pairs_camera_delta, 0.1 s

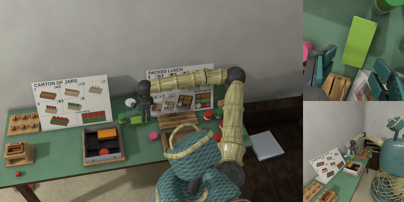R -42 78 1670, -3 64 76, -22 -75 62, 72. Camera 2204, 3 -64 -77

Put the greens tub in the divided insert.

position x=-8 y=+12 z=+13
